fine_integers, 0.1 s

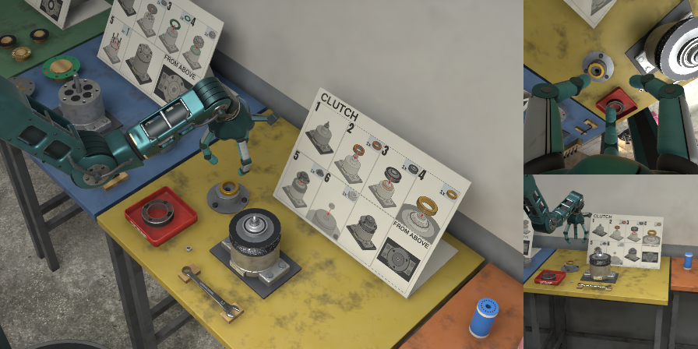R 540 200 1001, 0 0 -100, -61 -80 0, 66, tips 0 -43 153, 35 20 153, -35 20 153. Camera 443 -976 2177, 10 69 -72, 99 -14 0
53982,20003,100058,29750,-10035,45,6642,0,-4319,15272,3521,2033,15272,-3524,2034,15262

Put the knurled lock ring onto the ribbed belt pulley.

53458,22636,96594,29670,-10383,13,3679,0,-3582,15120,2497,1419,14916,-2450,1421,14956
